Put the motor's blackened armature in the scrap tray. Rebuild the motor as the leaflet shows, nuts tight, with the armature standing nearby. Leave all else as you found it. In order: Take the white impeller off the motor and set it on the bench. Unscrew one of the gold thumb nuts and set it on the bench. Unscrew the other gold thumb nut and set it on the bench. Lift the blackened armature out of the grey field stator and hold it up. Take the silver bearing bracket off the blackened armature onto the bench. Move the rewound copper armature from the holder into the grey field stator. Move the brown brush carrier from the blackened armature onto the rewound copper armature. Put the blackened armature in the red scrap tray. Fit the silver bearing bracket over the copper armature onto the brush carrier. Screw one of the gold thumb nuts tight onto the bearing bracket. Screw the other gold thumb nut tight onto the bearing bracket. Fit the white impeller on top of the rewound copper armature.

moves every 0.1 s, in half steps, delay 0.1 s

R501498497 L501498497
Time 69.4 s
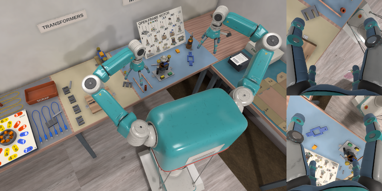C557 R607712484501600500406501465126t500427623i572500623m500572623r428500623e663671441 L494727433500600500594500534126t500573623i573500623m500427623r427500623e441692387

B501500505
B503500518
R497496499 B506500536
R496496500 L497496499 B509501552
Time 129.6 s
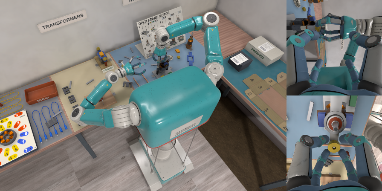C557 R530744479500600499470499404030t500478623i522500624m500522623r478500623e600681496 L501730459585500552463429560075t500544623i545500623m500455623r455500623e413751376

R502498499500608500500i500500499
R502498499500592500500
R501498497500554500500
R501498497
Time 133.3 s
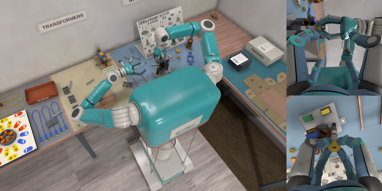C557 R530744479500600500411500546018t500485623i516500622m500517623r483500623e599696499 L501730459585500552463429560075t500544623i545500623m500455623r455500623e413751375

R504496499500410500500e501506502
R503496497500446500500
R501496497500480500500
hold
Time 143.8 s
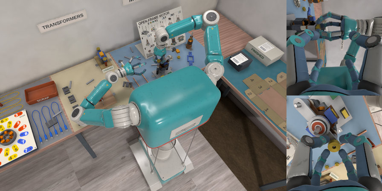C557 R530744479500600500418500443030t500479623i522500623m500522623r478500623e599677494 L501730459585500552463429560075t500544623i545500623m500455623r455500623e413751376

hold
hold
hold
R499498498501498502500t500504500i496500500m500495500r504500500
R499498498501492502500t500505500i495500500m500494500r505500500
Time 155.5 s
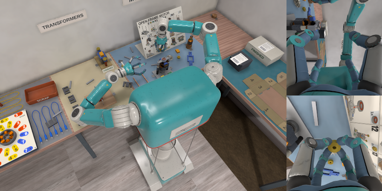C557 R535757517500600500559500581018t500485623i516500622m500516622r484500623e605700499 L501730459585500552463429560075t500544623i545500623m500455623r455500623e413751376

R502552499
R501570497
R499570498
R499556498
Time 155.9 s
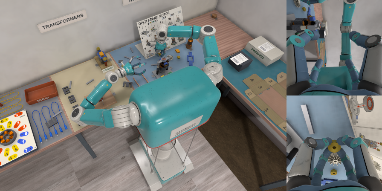C557 R535770517499600500563500577018t500485623i516500623m500516622r484500623e605706500 L501730459585500552463429560075t500544623i545500623m500455623r455500623e413751376

R501540497
R501526497
R499512498
hold
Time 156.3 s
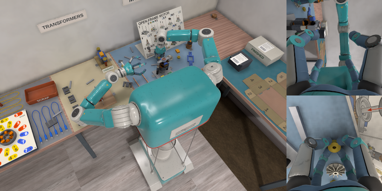C557 R535779517499600500563500578018t500485623i516500623m500516622r484500623e604712500 L501730459585500552463429560075t500544623i545500623m500455623r455500623e413751376

R502498499t500515492i479500488m499480489r521500488
Rt500517490i477500486m499477486r524500486
Rt500516491i478499487m499479487r523499487
Rt500514492i480499489m499481489r520499489 Le482468503
Le466440507
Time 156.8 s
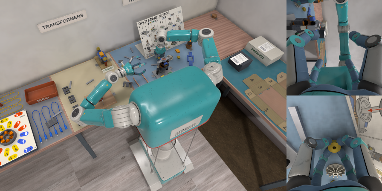C557 R535779517499600500563500578018t500485623i516500623m500516622r484500623e604712500 L501730459585500552463429560075t500544623i545500623m500455623r455500623e413751376

Re496494501 Le467432509
L499498498e475442508
Rt500516491i478499487m499479488r523499487 Le483452507
Rt500514492i480499489m499481489r520499489 Le488462507
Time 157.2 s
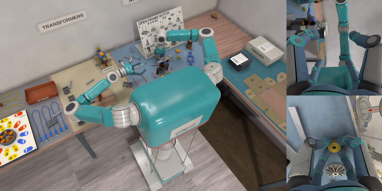C557 R535779517499600500563500578018t500485623i516500623m500516622r484500623e604711500 L501730459585500552463429560075t500544623i545500623m500455623r455500623e407738377

Rr520499489 L500496500e490468506
Ri480499489r520499489 Le491474506
Rt500516491i478499487m499479488r523499487 Le493476505
Rt500518490i475499485m499476486r525499485
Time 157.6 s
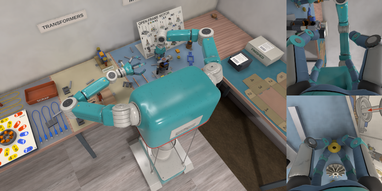C557 R535779517499600500563500578018t500485623i516500623m500516622r484500623e604711500 L501729459585500552463429560075t500544623i545500623m500455623r455500623e405731379

Rt500520488i473499482m499474483r528499482 Le497482503
Rt500514492i480499489m499481489r520499489
Rm499481490 Le495480504
Rm499481490 L501500497
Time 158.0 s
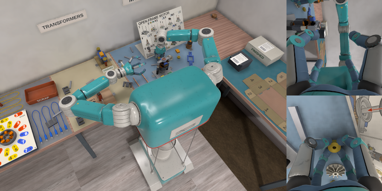C557 R535779517499600500563500578018t500485623i516500623m500516622r484500623e604711500 L501729459585500552463429560075t500544623i545500623m500455623r455500623e404727379

Rt500516491i478499487m499479488r523499487 Le498480505
Rt500518490i475499485m499476486r525499485
Rt500516491i477499487m499478487r523499487 Le498480505
Rt500514492i481499489m499481489r520499489
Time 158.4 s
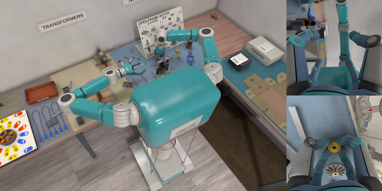C557 R535779517499600500563500578018t500485623i516500623m500516622r484500623e604711500 L501730459585500552463429560075t500544623i545500623m500455623r455500623e403724380

Rt500516491i478499487m499479487r523499487 L500496500501500502500e498480505
Rt500518490i475499485m499476486r525499485 Le499476507
Rt500520488i473499482m499474483r528499482 Le498480505
Rt500516491i478499487m499479488r522499487 L501498497
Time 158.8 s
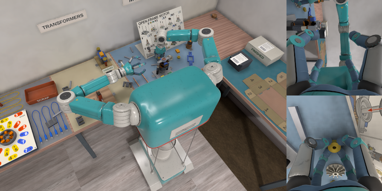C557 R535779517499600500563500578018t500485623i516500623m500516622r484500623e604711500 L501729459585500552463429560075t500544623i545500623m500455623r455500623e403719382

Rt500515492i479499488m499480489r521499488
Rt500517490i477499486m499478486r524499486
Rt500514492i480499489m499481489r520499489
Rt500512494i483499492m499484492r517499492
Rt500505498i493500497m500493497r508500497 L504506500498500501500
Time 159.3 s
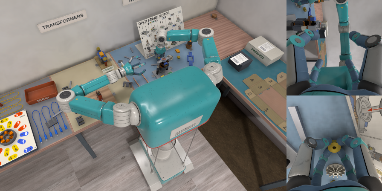C557 R535779517499600500563500578018t500485623i516500623m500516622r484500623e604711500 L501730459585500552463429560075t500544623i545500623m500455623r455500623e403718382

R500496500t500499500i501500500m500501500r499500500 L510516504497500503500
R500486500t500498500i502500500m500502500r498500500 L520538512495500509500
R499470498t500497500i503500500m500503500r497500500 L529558519493500514500
R501442497t500497499i503500499m500503499r497500499 L539576523488500520500
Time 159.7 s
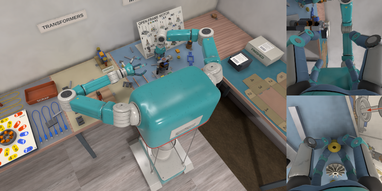C557 R535778517499600500563500578022t500483623i518500623m500518623r482500624e604711500 L503734460585504552465429562075t500544623i545500623m500455623r455500623e404720384

R501416497 L545588527487500520500
R502414499t500498500i502500500m500501500r497500500 L549592530487500520500
R502430499499502498500t500498500i502500500m500501501 L551590529488500520500
R501448497499514498500m500501501 L553570530491500516500
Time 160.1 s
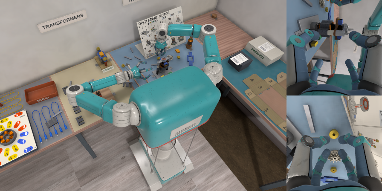C557 R535763517499600500563500578027t500480622i520500622m500521622r479500623e605703500 L512753466584520551475431568075t500544623i545500623m500455623r455500623e411725396

R501458497500532500500m500501501 L553550530494500511500
R502450499500554500500t500499501i501500501 L544530523
R502436499498576501500 L530514516
R499426498498590501500 L514504507
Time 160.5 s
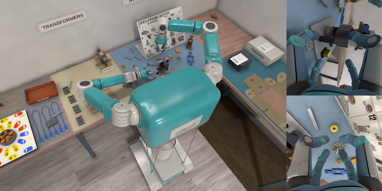C557 R535753517500600500579500561030t500478623i522500623m500522623r478500623e605698499 L523765473582529549481433571075t500544623i545500623m500455623r455500623e421730407

R500424496497596499500
R503434486499598498500 L502498499
R505446474499600498500e507458491
R508464456500600500500e516468491
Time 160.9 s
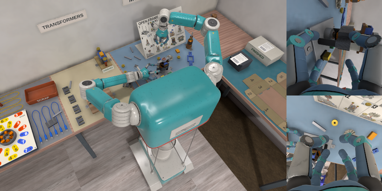C557 R535738516500600500600500497031t500478624i522500624m500522623r478500623e605691498 L525766474582529549481433571075t500544623i545500623m500455623r455500623e423731409

R508478439500600500500e519476493
R510490427497600499500e519480493
R511494425497600499500
R512498422498600501500
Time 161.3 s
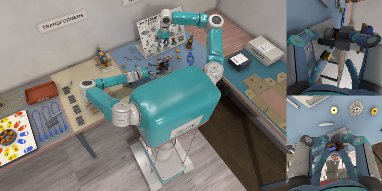C557 R537733505500600500572500431031t500478624i522500624m500522623r478500623e608684496 L525766474582529549481433571075t500544623i545500623m500455623r455500623e423731409

R512498422500600500500
R511502431497592499500
R508506445497580499500
R504514468498560501500
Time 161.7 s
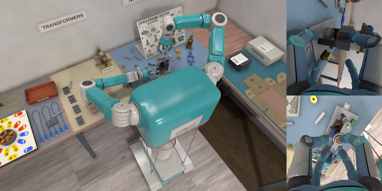C557 R539733489500600500510500400031t500478624i522500624m500522623r478500623e611680495 L525766474582529549481433571075t500544623i545500623m500455623r455500623e423731409

R501516487500540500500
R500510496500522500500
hold
R502498499
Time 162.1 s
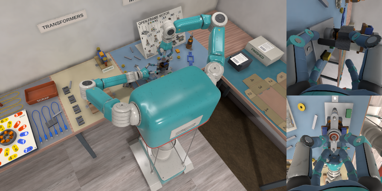C557 R539737485499600500477500403031t500478624i522500624m500522623r478500623e611680495 L525766474582529549481433571075t500544623i545500623m500455623r455500623e423731409

hold
Lt500507500i495500500m500505500r493500500
Lt500510501i488500501m500512501r489500500
Lt500517499i488500501m500512501r482500498
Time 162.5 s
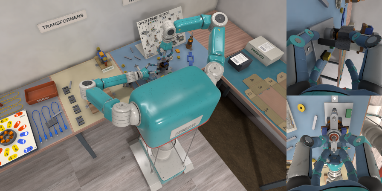C557 R539737485499600500477500403031t500478624i522500624m500522623r478500623e611680495 L525766474582529549481433571076t500546623i544500623m500456623r454500623e423731409

Lt500518498i488500501m500512501r480500497
Lt500516497i487500499m500513499r480500495
Lt500513498i488500499m500512499r484500496
Lt500510498r488500496
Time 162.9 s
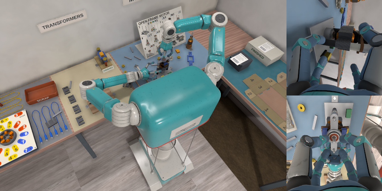C557 R539737485499600500477500403031t500478624i522500624m500522623r478500623e611680495 L525766474582529549481433571082t500566622i530500624m500470624r433500621e423731409

Lt500509498r491500497
Lt500509497r492500497
Lt500509497r493500498
Lt500508496r494500498
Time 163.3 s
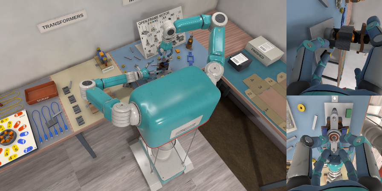C557 R539737485499600500477500403031t500478624i522500624m500522623r478500623e611680495 L525766474582529549481433571086t500578619i522500623m500478623r420500617e423731409

Lt500508496r494500498
Lt500506496r494500497
R499498498t500503500i497500500m500498500r503500500 Lr494500497
R499504498499500498500t500506500i494500500m500495500r505500500 L506500504r495500497
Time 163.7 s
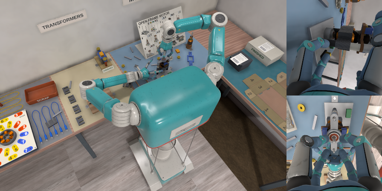C557 R539737485499600500477500403031t500478624i522500624m500522623r478500623e611680495 L525766474582529549481433571096t500588615i522500623m500478623r412500614e423731409

R499512498499502498500r505500500 L514502509
R499518498t500504500m500495500r504500500 L520502513501500502500
R501520497t500505498i492500497m500493497r507500497 L523500514t500500501
R501520497t500501500i499500500m500498500r502500500 L524498512t500499501
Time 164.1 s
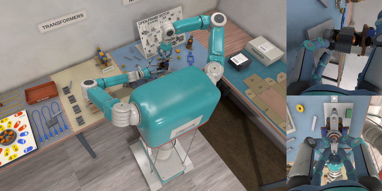C557 R539739485500600500476500403021t500483624i517500624m500518623r483500623e610681495 L527767476582530550481433571098t500590613i522500623m500478623r408500611e425732411

R502518499 L524498512
R500510500i502500501 L522498511e519512510
L517496510t500499500
L511498506
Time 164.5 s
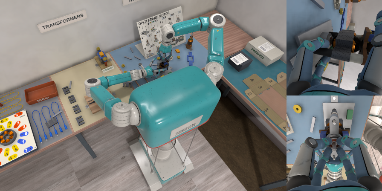C557 R539743485500600500476500403018t500484623i515500623m500516623r485500623e610683496 L532767479582530550481432571097t500589614i522500623m500478623r408500611e429733414

hold
Lt500501500
L501496497
Rt500503500i497500500m500497500r503500500
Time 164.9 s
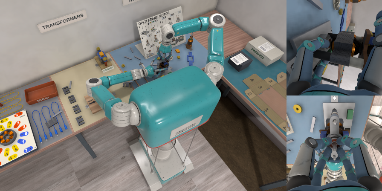C557 R539743485500600500476500403018t500484623i515500623m500516623r484500623e610683496 L533767480582530550481432571097t500589614i522500623m500478623r408500611e431734415

Rt500506500i495500500m500495500r505500500 L507498501
Ri495500500m500495500r505500500 L514498507
Rt500506500i500500499m500495500r506500500 L519498510
Rt500501500m500494500r500500499 L519500510
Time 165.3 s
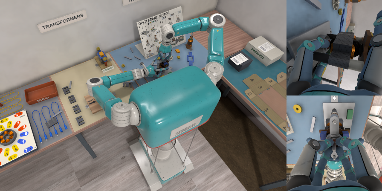C557 R539743485500600500476500403008t500490624i513500624m500511623r489500624e610683496 L536767481582530550481432571097t500589614i522500623m500478623r408500611e433734416

Rm500494500r498500500 L516500509
R501498497t500504498i496500498m500495497r506500497 L514498509
Rt500518489i477500487m500479485r524500486 L513500506
Rt500529478i465500471m500467468r537500469 L509504505i498500500m500503500
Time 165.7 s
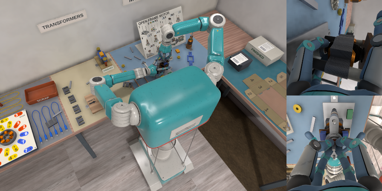C557 R539743485500600500476500403004t500491624i512500622m500508623r491500622e610683496 L538768483582530549481433571099t500589614i523500624m500476624r408500611e435734418

Rt500531472i464500465m500462460r537500462 L506508504i495500499m500505499
Rt500530473i465500466m500463461 L506512504i493500499m500507499
Rm500464462r535500463 L506514504i492500498m500508498
Rr535500464 Li490500497m500510497
Rt500529474
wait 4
R501494504
hold
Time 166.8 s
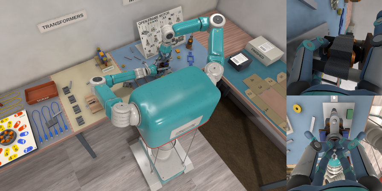C557 R539744485500600500476500403000t500493622i508500620m500506622r494500621e610683496 L538768483582529549481432571099t500589614i524500624m500477624r408500611e436734418

hold
hold
R503492501
R503486501
R503482501t500530474i465499465m501464463r535499464
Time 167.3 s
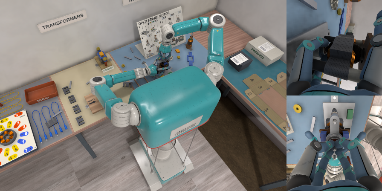C557 R539743485500600500476500403000t500493622i508500620m500506622r494500621e610683496 L538768483582529549481432571099t500589614i524500624m500477624r408500611e436734418

R503482501
R503480501
R503480501
R501480502i465499465m501464463r535499464
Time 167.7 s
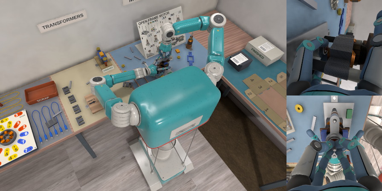C557 R539740485500600500476500403000t500493622i508500620m500507622r494500621e610682495 L538768483582529549481432571099t500589614i524500624m500477624r408500611e436734418

R501480502i465499465m501464463r535499464
R502478499i465499465m501464463r535499464
R502480499i465499465m501464463r535498464
R503486501i465498465m501464464r535498464
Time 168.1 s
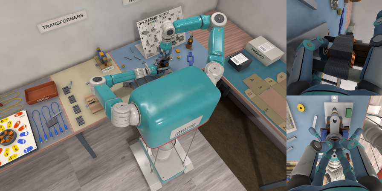C557 R539737485500600500476500403000t500493622i508500620m500506622r494500621e610680495 L538768483582529549481432571099t500589614i524500624m500477624r408500611e436734418

Ri465498465m501464464r535498464e501494497
Ri465498465m501464464r535498464
Ri465498465m501464464r535498464
Ri465498465m501464464r535498464
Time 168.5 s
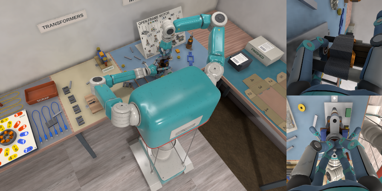C557 R539735485500600500476500403000t500493622i508500620m500507622r494500621e610679494 L538768483582529549481432571099t500589614i524500624m500477624r408500611e436734418

Ri465498465m501464464r535498464
R503498501t501530474i465498465m501464464r535498464
R503500501i465498465m501464464r535498464
Ri465498465m501464464r535498464
Rt501530473i465498464m501465464r535498464
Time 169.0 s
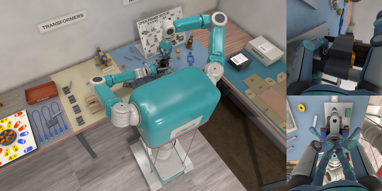C557 R539736485500600500476500403000t500493622i508500620m500507622r494500621e611680494 L538768483582529549481432571099t500589614i524500624m500477624r408500611e436734418

Rt501530473i465498464m501465464r535498464
Rt501530473i465498464m501465464r535498464
R503490501t501530473i465498464m501465464r535498464 L506512504t500477509i498500500m500501500r528500512
R503480501t501530473i465498464m501465464r535498464 L505508502t500472509r532500512
R503470501t501530473i465498464m501465464r535498464 L503502503i498500499
R500466500t501530473i465498464m502465465r535498464 L503498501t500482501r518500502
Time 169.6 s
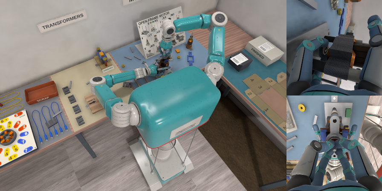C557 R539735485500600500476500403000t500493622i508500620m500507622r494500621e611679494 L538768483582530549481432571082t500572622i524500624m500477624r426500621e436734418

R500460500t501530473i465498464m502465465r535498464 L497496499t500485500r513500500
R501454497t501530473i465498464m502465465r535498464 L489494494t500485500r512500500
R501444497t501530473i464498464m502465465r535498464 L474494483t500487500i499500500m500502499r513500500
R501432497t501530473i464498464m502465465r535498464 L456496470t500495500r512500500
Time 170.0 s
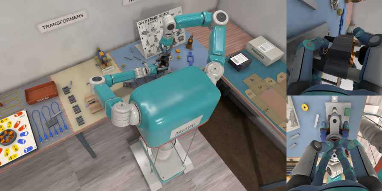C557 R539727485500600500476500403000t500493622i508500620m500507622r494500621e611676493 L537767483582530550481433571061t500550623i522500623m500476624r446500623e434734418

R499424498t501530473i464498464m502465465r535498464 L447498465t500495499r505500500
R501420497t501530473i464498464m502465465r535498464 L447498465t500497500r505500500
R500432496t501530473i464498464m502465465r535498464e495470487 L456494470i519500500m500480500
R501448497t501530473i464498464m502465466r535498465e496476489 L462486474
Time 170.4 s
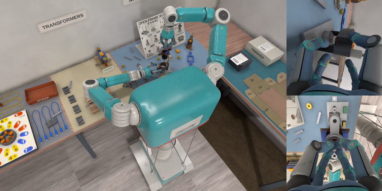C557 R539713485500600500476500403000t500493622i508500620m500507622r494500621e610670491 L527767476582530550481432571051t500543623i522500623m500478623r456500623e425733411

R501468497t501530473i464498464m502465466r535497465e497486493 L468468478502500495500m500483500
R501484497t501530472i464498463m502465465r535497464 L476440484506500489500
Rt501530472i464498463m502465465r535497464 L488412492510500483500
Rt501530472i464498463m502465465r535497464 L503392501514500477500
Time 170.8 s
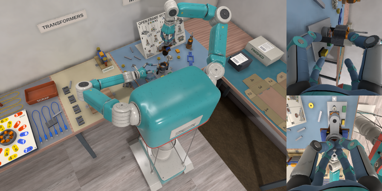C557 R539706485500600500476500403000t500493622i508500620m500507622r494500621e609667489 L520760472583526550478432570069t500541623i540500624m500459623r458500623e418729404

Rt501530473i464498463m502465465r535497464 L510388504514500477500
Rt501530473i464498463m502465465r535497464 L510396504513500480500
Rt501530473i464498463m502465465r535497464 L509416505510500483500
Rt501530473i464498463m502465465r535497464 L507446501507500486500
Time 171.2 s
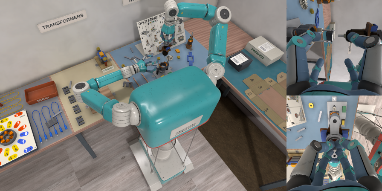C557 R539706485500600500476500403000t500494622i508500620m500507622r494500621e609667489 L521737473585507552468429563069t500541623i541500623m500459623r458500623e416728403

Rt501530473i464498463m502465465r535497464 L504470500
Rt501530473i464498462m502465465r535497464
Rt501530473i464498462m502465465r535497464
Rt501529473i464498462m502465465r535497464 L501498497
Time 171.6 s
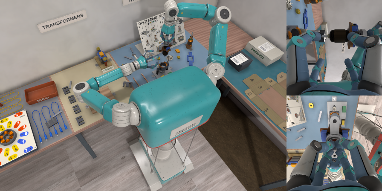C557 R539706485500600500476500403000t500494622i508500620m500507622r494500621e609667489 L522730473585501552464429561069t500541623i541500623m500459623r458500623e417729403

Rt501529473i464498462m502464465r535497464
Rt501529473i464498462m502464465r535497464
Rt501529473i464498462m502465465r535497464
R500492496t501529473i464498462m502464465r535497464
